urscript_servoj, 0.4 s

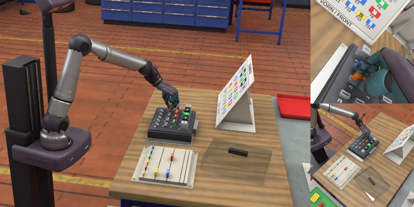R joints -69 25 -15 90 -35 38 66, 432 436 76, 8 2 -100, 97 24 8, 3, tips 15 39 124, 24 57 125, 5 57 125, -10 43 56, -22 42 51. Torso joints 549. Base. Camera 1057 -1339 935, -34 85 -41, 92 38 3
servoj([-1.2008, 0.4336, -0.2618, 1.5788, -0.6128, 0.6701, 1.1500])
rq_move(247)
set_thumb([0.015, 0.039, 0.124])
set_index([0.024, 0.057, 0.125])
set_middle([0.005, 0.057, 0.125])
set_ring([-0.010, 0.043, 0.056])
set_little([-0.022, 0.042, 0.051])
set_torso([0.549])
set_base([0.000, 0.000, 0.0000])

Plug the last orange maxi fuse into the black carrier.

servoj([-1.2025, 0.4464, -0.2641, 1.5867, -0.6163, 0.6608, 1.1600])
rq_move(255)
set_thumb([0.018, 0.065, 0.112])
set_index([0.021, 0.044, 0.120])
set_middle([0.005, 0.044, 0.119])
set_little([-0.021, 0.042, 0.051])
